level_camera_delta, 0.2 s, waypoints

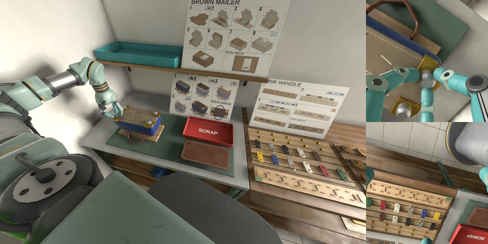R 455 288 9, 0 100 0, -86 0 50, 142, tips 0 -82 147, 71 41 147, -71 41 147. L -364 447 485, 0 100 -1, -70 0 -72, 23, tips 0 19 147, 17 -11 146, -18 -10 146. Base. Camera 1406, 0 72 69, 100 0 0

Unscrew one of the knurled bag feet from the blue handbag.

R500500500 L500501500500582500509t500506499i505498500m496497500 B500500500
